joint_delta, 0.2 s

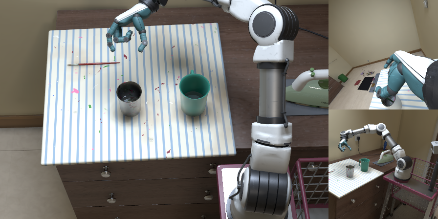R joints -80 -51 -124 81 28 80 -35, 631 -518 261, 4 88 -47, 100 -5 0, 43, tips 15 7 119, 15 87 120, 6 43 74, -10 40 66. Camera 554 436 1531, -2 -51 -86, -100 3 0

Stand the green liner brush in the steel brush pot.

done
